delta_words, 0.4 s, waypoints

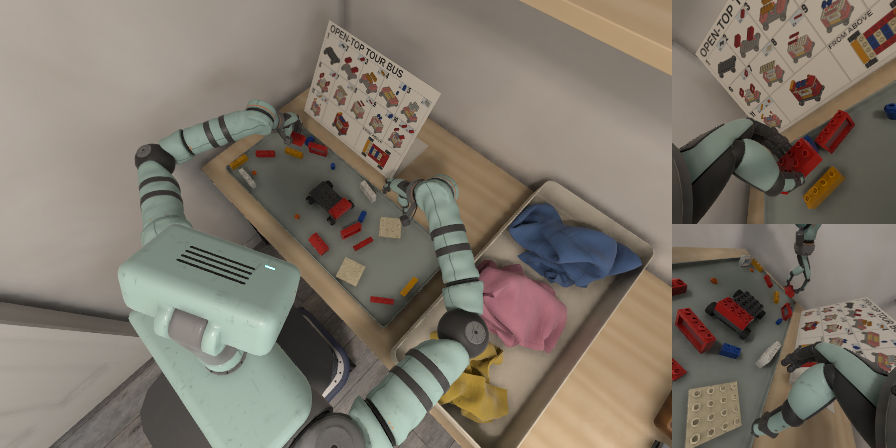R 133 799 404, 0 100 -1, -52 0 85, 74, tips 12 -4 104, 20 82 105, 6 82 105. L -170 813 653, 0 100 0, -46 0 -89, 26, tips 13 -20 104, 21 -58 105, 5 -58 105. Base. Camera 897, -4 92 39, 100 4 0

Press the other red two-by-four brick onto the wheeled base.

R right 0t500500500i500500500m500500499 L right 18 up 8 near 39 cw 25 close 15t503471490i497515496m500514494
